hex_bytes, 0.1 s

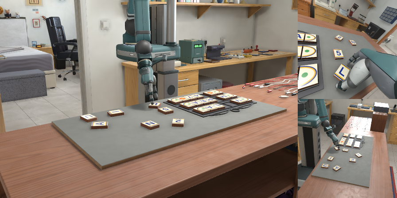R 19 337 1220, 25 97 -3, -19 2 -98, 48, tips 16 4 124, 15 89 125, 7 44 74. Base. Camera 384, 0 27 96, 100 1 0

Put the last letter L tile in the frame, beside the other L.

7F680380C7FD81681180D800800800800800800800800800800800800
